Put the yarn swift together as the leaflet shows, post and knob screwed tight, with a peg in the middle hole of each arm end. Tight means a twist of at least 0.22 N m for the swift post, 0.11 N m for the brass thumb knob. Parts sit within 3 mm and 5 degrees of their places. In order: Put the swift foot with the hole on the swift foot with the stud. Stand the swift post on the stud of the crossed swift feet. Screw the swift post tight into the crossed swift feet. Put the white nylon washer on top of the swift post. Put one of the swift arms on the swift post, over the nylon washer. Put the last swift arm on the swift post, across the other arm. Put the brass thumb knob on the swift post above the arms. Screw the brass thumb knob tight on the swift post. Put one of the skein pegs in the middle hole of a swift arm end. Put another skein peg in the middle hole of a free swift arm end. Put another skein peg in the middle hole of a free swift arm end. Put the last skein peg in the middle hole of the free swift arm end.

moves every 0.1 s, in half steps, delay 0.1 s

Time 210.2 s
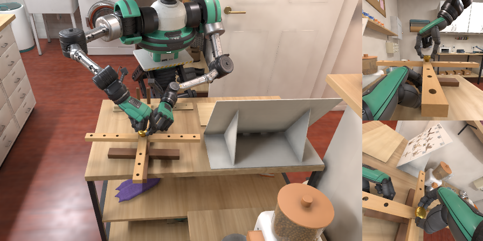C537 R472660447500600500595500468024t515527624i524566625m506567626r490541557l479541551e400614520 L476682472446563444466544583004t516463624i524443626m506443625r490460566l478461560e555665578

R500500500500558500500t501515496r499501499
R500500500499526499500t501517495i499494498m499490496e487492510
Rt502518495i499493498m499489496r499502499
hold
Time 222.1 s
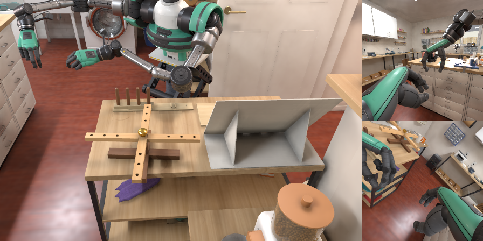C537 R346649550500600500529500404044t515517625i524577625m506577625r490540566l479539559e374610644 L380654555425564520556544570005t515463625i524443626m506443625r490460566l478461560e506656529

B499502481
B499501490
hold
hold
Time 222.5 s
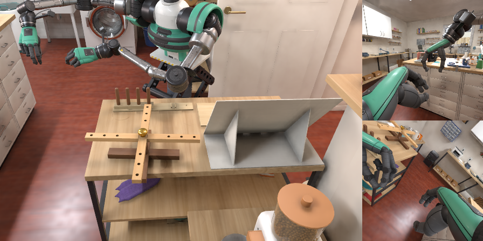C537 R343649558500600500524500403044t515517625i524577625m506577625r490540566l479539559e376610652 L378654561426563524559544567005t515463625i524443626m506443625r490460566l478461560e501656528

hold
R504488493500494500500 L515486495500494497500t500505500i500495500m500495500
R508478486500486500500 L532472489500488492500t500511500i500489500m500489500
R515488473500476500500 L556478479498480484500t500513500i500487500m500487500
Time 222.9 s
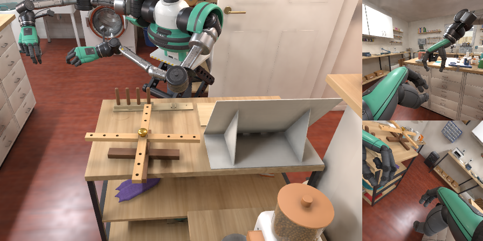C537 R344647556500600500529500404044t515517625i524577625m506577625r490540566l479539559e376609649 L381651560427565520558542570014t515468625i524438626m506439625r490460566l478461560e502655527

R518504464500470500500 L576492470498474479500t500509500i500491500e519492483
R520514461500466500500 L586500466498470476500e521492481
R520516461500466500500 L587500467498470476500e517494486
R520514461500466500500 L587502467500470475500e514496488
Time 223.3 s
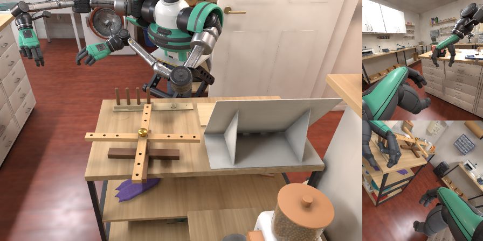C537 R348649548500600500551500414044t515517625i524577625m506577625r490540566l479539559e377610636 L399651553436577505548534581032t515476625i524430626m506430625r490460566l478461560e507654524

R518514464499468501500 L587502467501470473500e511494491
R515518473499476501500 L587502467502470472500e511494491
R510522484500486500500 L584500467502472474500e510494493
R503516494 L567502473502476480500e510496493
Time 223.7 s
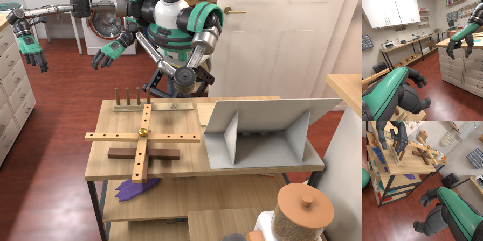C537 R351653542500600500566500425044t515517625i524577625m506577625r490540566l479539559e379611626 L419651545451587495535525590032t515476625i524430626m506429625r490460566l478461560e510653521

R500506500500498500500 L551502479503482483500e506496494
L542500482503486486500e505476483
R500498500 L544500484503486486500e513412446
L560502475504482482500e525354427
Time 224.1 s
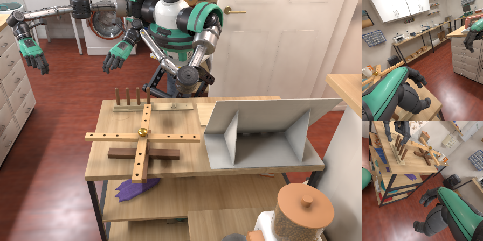C537 R351654542500600500567500426044t515517625i524577625m506577625r490540566l479539559e379612625 L428652542460591492527520594032t515476625i524430626m506429625r490460566l478461560e511651519

L581502462507474476500e541346440
L590502459511472474500e550374462
L588500460511474474500e555402478
L588502463512474473500e558428486
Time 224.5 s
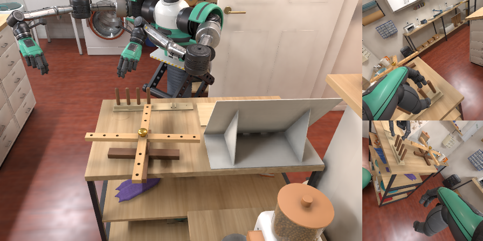C537 R351654541500600500567500426044t515517625i524577625m506577625r490540566l479539559e379612625 L445653534476597491513513598032t515477625i524430626m506429625r490460566l478461560e520622507

L587500462514474474500e561438495
L586502463512476476500e569440497
L580506466512478479500e565444504
L555520478510486484500e545462505
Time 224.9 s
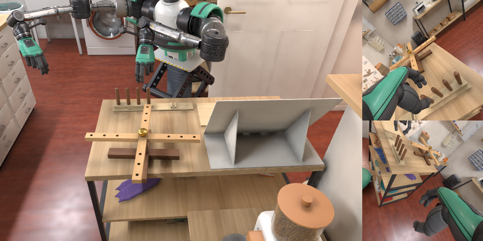C537 R351653541500600500567500426044t515517625i524577625m506577625r490540566l479539559e379612625 L467654526496600498494502600032t515477625i524430626m506429625r490460566l478461560e538605505

L524532490505494491500e520478502
L506524497e500488503
Le496498501
hold
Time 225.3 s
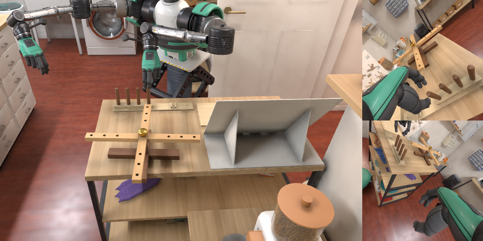C537 R351654541500600500567500426044t515517625i524577625m506577625r490540566l479539559e379612625 L470659524500600500492500600032t515477625i524430626m506429625r490460566l478461560e540602506

hold
hold
hold
R499500501
L499500501
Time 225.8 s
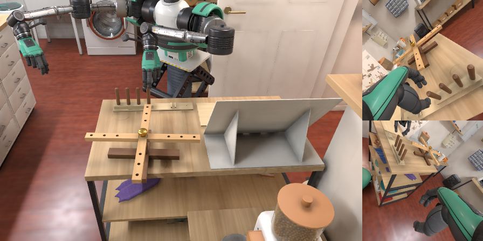C537 R351653541500600500567500426044t515517625i524577625m506577625r490540566l479539559e379612625 L470658524500600500492500600032t515477625i524430626m506429625r490460566l478461560e540602506

R500500503
hold
hold
hold
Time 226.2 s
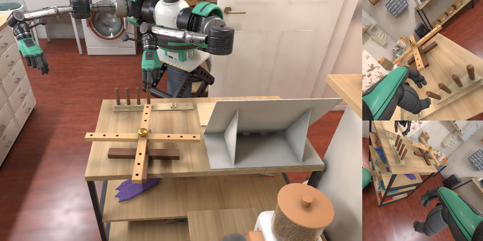C537 R351654542500600500567500425044t515517625i524577625m506577625r490540566l479539559e379612625 L470658525500600500492500600032t515477625i524430626m506429625r490460566l478461560e539602506

L501524501e497498500
L503548503e490496502
L501560501e487510499
R500500500 L501564501e486522497
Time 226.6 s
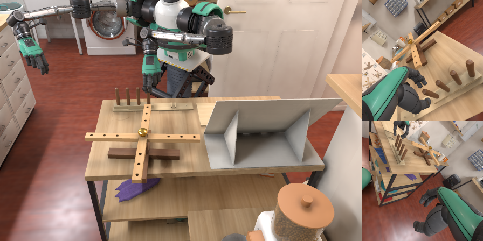C537 R351653542500600500567500426044t515517625i524577625m506577625r490540566l479539559e379612625 L470665525500600500492500600032t515477625i524430626m506429625r490460566l478461560e539602506

L501554501
L501536499
L500518500
L500504500
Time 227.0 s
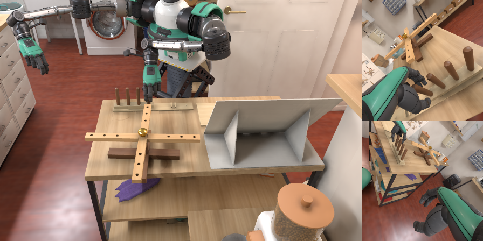C537 R351654542500600500567500426044t515517625i524577625m506577625r490540566l479539559e379612625 L470676525500600500492500600032t515477625i524430626m506429625r490460566l478461560e536606505

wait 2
Lt500495500i500504500m500502500
Lt500493500i500509500m500508500
Li500511500m500512500
Lt500495500i500506500m500505500
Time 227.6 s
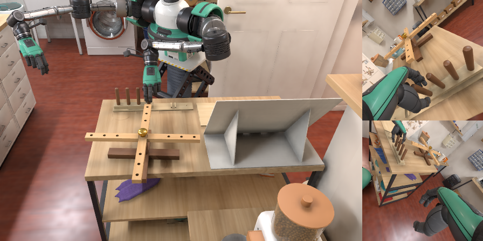C537 R351654542500600500567500426044t515517625i524577625m506577625r490540566l479539559e379612625 L470676525500600500492500600022t515472625i524435626m506434625r490460566l478461560e536606505

Lt500496500i500504500m500505500
Lm499500500
Lt500496499i499504499m500503499l501500499
Lt501490497i499506498m500506498r500500498l501500497
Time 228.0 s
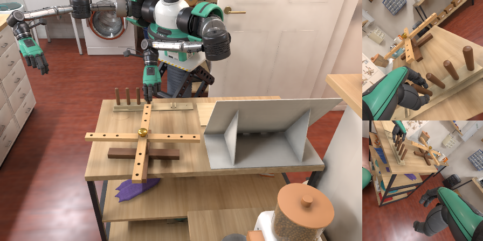C537 R351654542500600500567500426044t515517625i524577625m506577625r490540566l479539559e379612625 L470676525500600500492500600012t515468625i524440626m506440625r490460566l478461560e536606505

L501498501t501491497i499506498r500500497
L501486501t501494498m500503499
L500474500m500503499r500500497l501500498
L500470500r500500497l501500498
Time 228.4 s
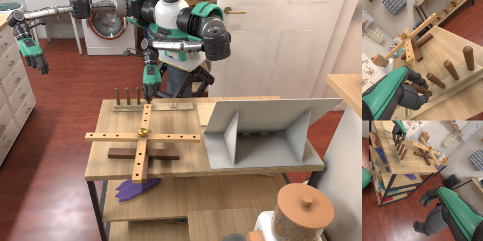C537 R351654542500600500567500426044t515517625i524577625m506577625r490540566l479539559e379612625 L470674525500600500492500600009t515466624i524442625m506442625r490460563l479461557e537605505

L500472500i499504499m500502499l500500498
L500482500r500500497l500500498
hold
Lr500499498l500499498
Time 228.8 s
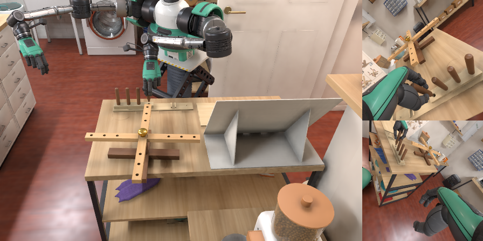C537 R351654542500600500567500425044t515517625i524577625m506577625r490540566l479539559e379612625 L470669525500600500492500600009t515466624i524442626m507442625r490460560l479461554e538604505

hold
L501496499
L508482486500496500500r500499499l500499499
L516466466500492500500
L529466439500488500500e562486507
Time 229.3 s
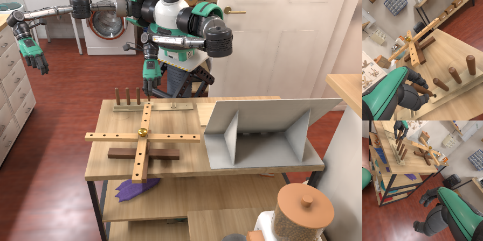C537 R351654542500600500567500426044t515517625i524577625m506577625r490540566l479539559e379612625 L471668523500600500491500600009t515466624i524442626m507442625r490459558l478459553e539603506

L539474416500484500500
L543478406500482500500
L545478404500482500500
L545476404500482500500m499503499r500499499
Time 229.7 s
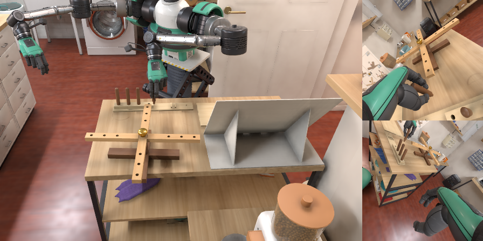C537 R351654542500600500567500426044t515517625i524577625m506577625r490540566l479539559e379612625 L479661504500600501478499598009t515466624i524442626m507442625r490458557l478459552e558603509

L545476404499482499500
L545478404497482500500e536500512
L545478404497482500500e529498514
L546476406497482500500e521502509
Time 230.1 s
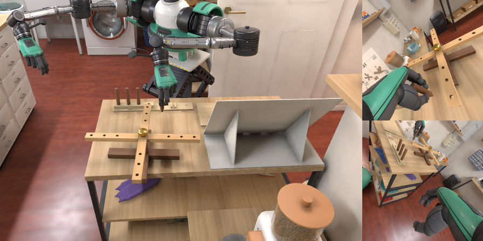C537 R351654542500600500567500425044t515517625i524577625m506577625r490540566l479539559e379612625 L488657486500600501467499594008t515466624i524442626m506443624r490458557l478459552e565604511

L545476404499482499500e511500505
L545478404499480499500
L543478406497480500500
L542478407497482500500
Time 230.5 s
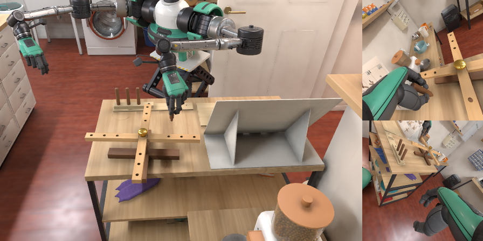C537 R351653542500600500567500425044t515517625i524577625m506577625r490540566l479539559e379612625 L498652465500600501454499589008t515466624i524442626m506443624r490458557l478459552e568604513

L538484417497484500500
L524506449
L509526479499496499500
L501522496t500494499m501501500
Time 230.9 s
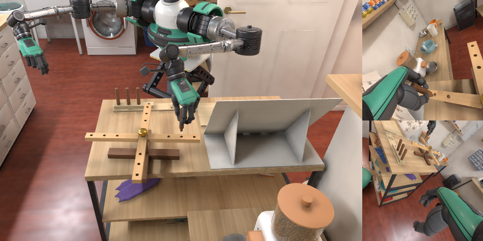C537 R351654542500600500567500425044t515517625i524577625m506577625r490540566l479539559e379612625 L506650448500600500444499583008t515466624i524442626m506443624r490458557l478459552e566604512

hold
hold
Lt500496499r500500501
Lt500498499i500503499l501500501
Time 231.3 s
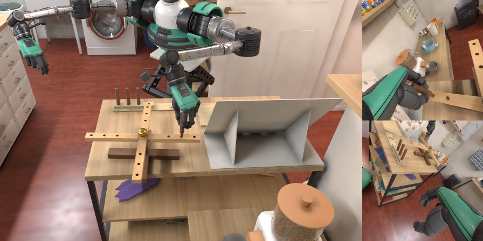C537 R351654542500600500567500426044t515517625i524577625m506577625r490540566l479539559e379612625 L506653447500600500443500582009t515466624i524442626m507442625r490458557l478459552e566605511

Lt500499499i500502499m500501499r500501502l501501502
Lr500501503l501501503
L497498500r500501503l500501503
Lt501494499i499503500
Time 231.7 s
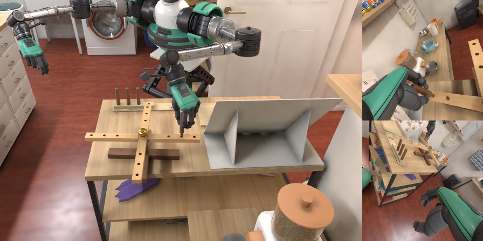C537 R351654542500600500567500426044t515517625i524577625m506577625r490540566l479539559e379612625 L506653447500600500443500582010t515467624i524443625m507443624r490459560l479460554e565605511

Lt501490497i499505499m499503499r500500499l500500499
Lt501488497i499506498m499504499r500499497l500499498
Lt501490498
L501500501499500501500t501494498i499505498m500503499r499499498l500499498
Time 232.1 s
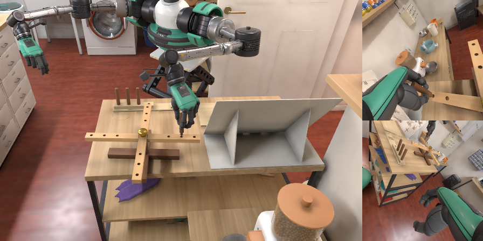C537 R351654542500600500567500426044t515517625i524577625m506577625r490540566l479539559e379612625 L506653447500600500443500582008t515466624i524443626m506443625r490459559l478460554e565605511

L500502503496500501500t501495499i499504499m500502499r499499498
L501502504494500503500t501497499m500501499r499500500
L501502504494500503500t501498500i499503499m500501500r500500501l501501501
L501502504493500502500t501498500m501500500r500501503l501501502
